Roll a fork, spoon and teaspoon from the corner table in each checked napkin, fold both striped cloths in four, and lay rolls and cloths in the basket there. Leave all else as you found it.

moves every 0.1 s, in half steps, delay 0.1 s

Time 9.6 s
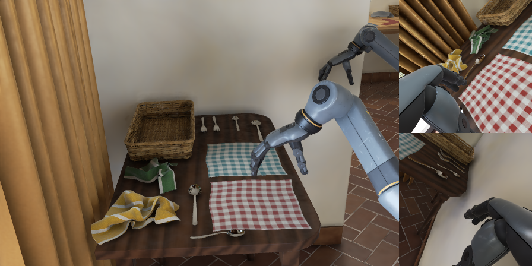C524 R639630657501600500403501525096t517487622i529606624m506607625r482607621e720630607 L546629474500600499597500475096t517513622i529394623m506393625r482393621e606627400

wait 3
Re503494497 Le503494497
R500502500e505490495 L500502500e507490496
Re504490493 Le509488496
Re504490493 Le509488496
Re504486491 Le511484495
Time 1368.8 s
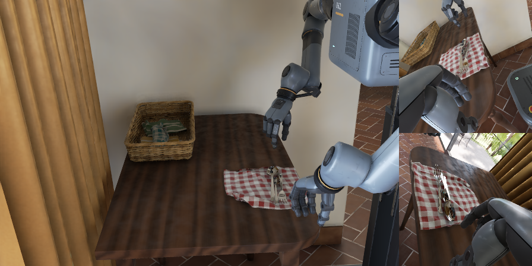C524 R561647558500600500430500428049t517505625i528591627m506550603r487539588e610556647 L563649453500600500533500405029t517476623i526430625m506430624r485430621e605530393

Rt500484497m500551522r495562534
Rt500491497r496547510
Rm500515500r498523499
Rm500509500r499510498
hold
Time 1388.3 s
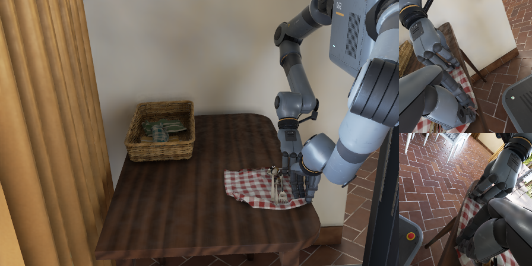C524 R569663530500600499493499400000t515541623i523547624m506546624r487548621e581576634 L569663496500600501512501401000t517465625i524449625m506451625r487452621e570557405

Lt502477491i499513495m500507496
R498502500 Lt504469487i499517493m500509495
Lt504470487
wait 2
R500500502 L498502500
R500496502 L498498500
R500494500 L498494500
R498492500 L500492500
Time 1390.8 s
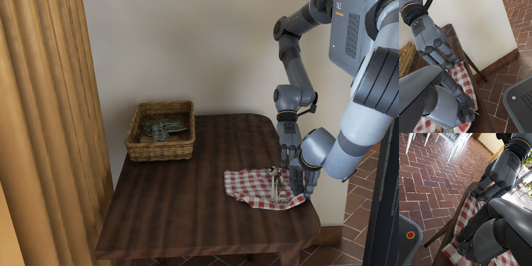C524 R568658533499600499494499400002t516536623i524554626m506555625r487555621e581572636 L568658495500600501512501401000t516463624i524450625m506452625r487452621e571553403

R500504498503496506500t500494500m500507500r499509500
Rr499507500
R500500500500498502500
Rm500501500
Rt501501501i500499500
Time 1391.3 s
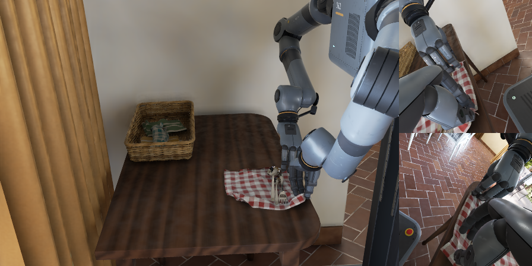C524 R568659532495600501496500400027t516525623i526569625m506568625r486568621e581573636 L568658495500600501512501401000t516463624i524450625m506452625r487452621e571553403

hold
hold
hold
R500510500
R500518500
R500518500
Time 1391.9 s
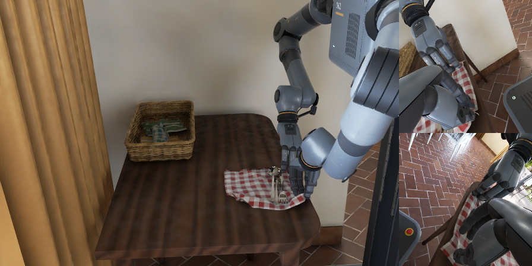C524 R568660533495600501497500400026t517526624i525568625m506568625r485569621e581573636 L568658495500600501512501401000t516463624i524450625m506452625r487452621e571553403

R500514500
R500512500
R500510500
R500508500
R500510502i500501500
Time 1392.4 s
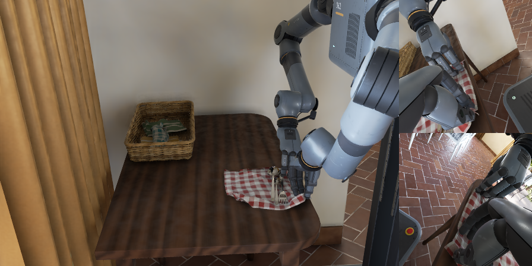C524 R568663532495600500497500400026t517526624i525567625m506568625r485569621e581575635 L568658495500600501512501401000t516463624i524450625m506452625r487452621e571553403

Rt500500499
Ri500502500
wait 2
Rt500502500i500500501m500497500r500498500 L500500502
Rt500504500i500497500m500495500r500496500 L498500504
Rm500495500r500496500 L499500506
Rt500504500i500496500m500495500r500496500 L499500506
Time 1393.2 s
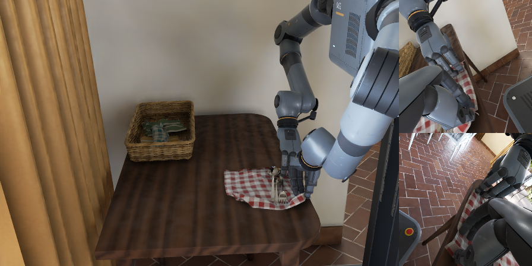C524 R568663532495600500497499400022t516527623i525566624m506565625r486566621e581575635 L568658495500600501512501401000t516463624i524450625m506452625r487452621e570553404

Rm500495500r500496500
R498508504t501504500i500496500m500495500r500496500 L498500504
Rt501504500i500496500m500495500r500496500
Rt500504500i500496500m500495500r500496500 L500500504
Rt500504500i500496500m500495500r500496500
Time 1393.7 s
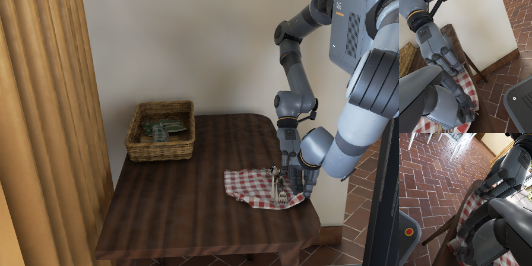C524 R568663532495600500497499400013t517530623i525562624m506558625r486560621e581575635 L568658496500600501512501401000t516463624i524450625m506452625r487452621e569553404

Rt500504500i500495500m500495500r500495500 L500498502
Rt500504500i500495500m500495500r500495500
R501506506t500504500i499495500m500494500r500495500
Rt500504500i499494500r500495500
Rt500505500i499494500r500495500
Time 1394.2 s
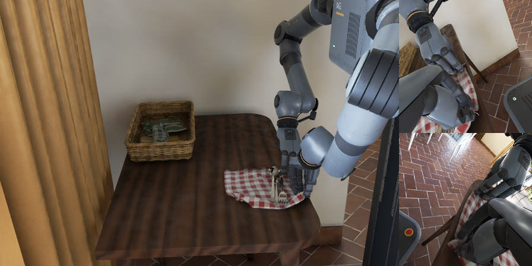C524 R568663532495600500497499400001t517536623i524557625m506550625r487553621e581575635 L568658497500600501512501401000t516463624i524450625m506452625r487452621e569553404

R498506504t500505500i499493499r500496500
Rt500506500i499493498
R500504504t500507499
Rt501508498i499494498m500497498
Rt502517493i499488495m500494496
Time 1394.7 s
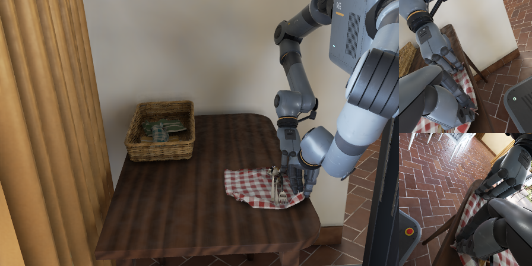C524 R568663532495600500497500400000t516539625i524552625m506549626r487548621e581575635 L568658497500600501512501401000t516463624i524450625m506452625r487452621e569553404

Rt504526488i499483493m500491495
Rt504526488i499483493m500492496 L500498500
hold
hold
hold
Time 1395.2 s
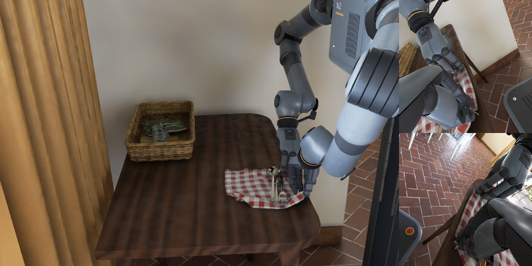C524 R568663532495600500497500400000t516543623i524550625m506547625r487548621e581575635 L568658497500600501512501401000t516463624i524450625m506452625r487452621e569553404

R500500502
R500498502 L498500498
R500494500 L498498496
R500492500 L498498496
R500492500 L500498498
R498490500 L498498498
R496490500 L498498496
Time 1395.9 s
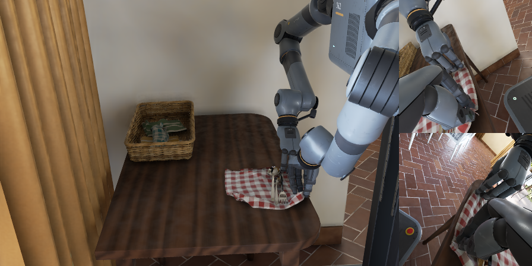C524 R568662533495600500497500400000t516544623i524550625m506547625r487548621e581574635 L568657496500600501512501401000t516463624i524450625m506452625r487452621e569553404

R496490502
R496488504 L500498498
R494488505 L500498498
R496492502
Rt501498501i500499500m500502500r500502500
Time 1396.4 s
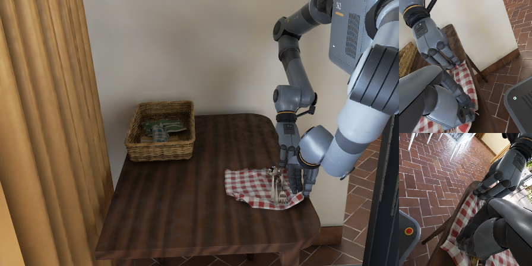C524 R566659533495600500497500400000t516544623i524550625m506547625r487548621e580572636 L567657495500600501512501401000t516463624i524450625m506452625r487452621e570552404

Rt501498500i500502500m500504500r500504500
Rt500498500m500504500
Rt500500499r500502500
Rt500503499i500498499m500501500
Rt501504499i500497499m500499500
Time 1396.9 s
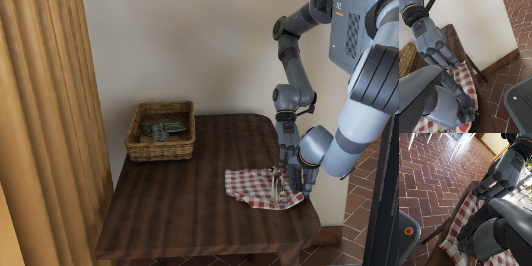C524 R566658533495600500497500400000t516541623i524552625m506551625r487551621e580571636 L567657495500600501512501401000t516463624i524450625m506452625r487452621e570552404

R500500500500502500500i500498499
R502498500498514500500t501498500i500503500m500504500r500505501
R506494499496524498500t500488501i501512502m500514502r499511500
R508494501496530498500t500482500i501514501m500515500r499513500
R506494501496530498500i501514500m500511499r499509499
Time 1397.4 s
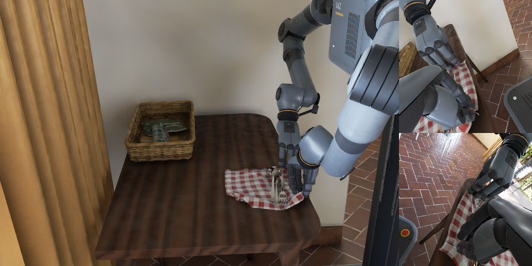C524 R567657533496600499484499401008t516535624i525560626m506560626r486559621e585573637 L567657495500600501512501401000t516463624i524450625m506452625r487452621e570552404

R506496499496530498500i501508499m500507499r499509500
R504496500496530498500t501497500i500504499e552518500
R504496500498530498500m500502500
R506498499498530500500r500501500
R506498499496530500500
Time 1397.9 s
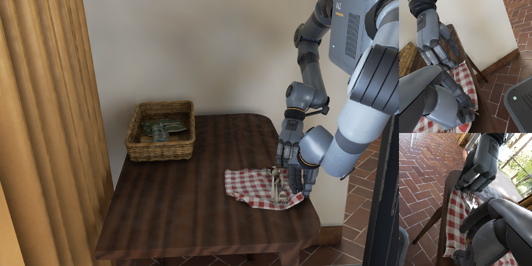C524 R568656533497600497456496410029t517524623i526570625m506569625r485570621e600579638 L567657495500600501512501401000t516463624i524450625m506452625r487452621e570552404

R506500499496530500500
R506500499498530500500
R506502499498530500500
R506502499498530502500
R506502499498530502500
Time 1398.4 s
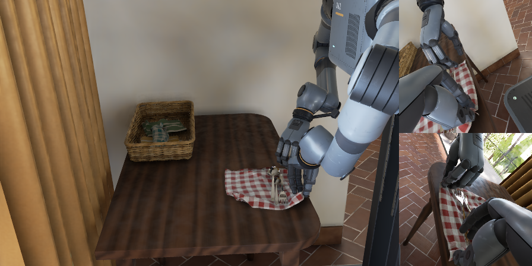C524 R570656533496600495430494429030t517524623i526570625m506569625r485570621e620585632 L567657495500600501512501401000t516463624i524450625m506452625r487452621e570552404

R506502499498528502500e551514474
R506502499500530502500
R506502497498530502500
R506504497498530502500
R504504500498530502500e542510467
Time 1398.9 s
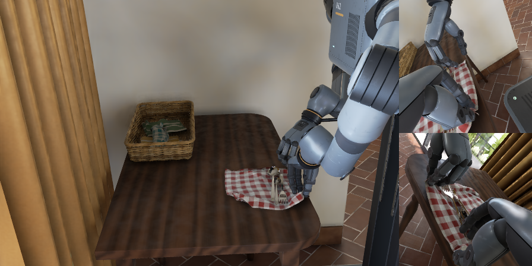C524 R571657533493600496415492449030t517524623i526570625m506569625r485570621e632588626 L567657495500600501512501401000t516463624i524450625m506452625r487452621e570552404

R504506500500528502500
R502508500500522502500
R500512500500514502500
R500518500500508502500
R500520500
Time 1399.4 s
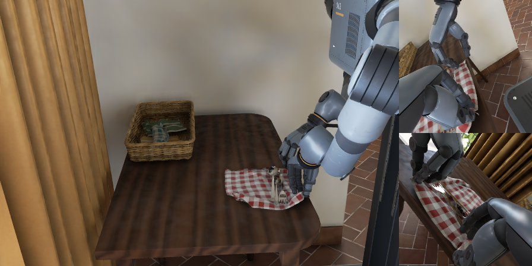C524 R572660533490599497406490468030t517524623i526570625m506569625r485570621e642591617 L567657495500600501512501401000t516463624i524450625m506452625r487452621e570552404

R500518500
R500514500
R500510500
R500508500
hold
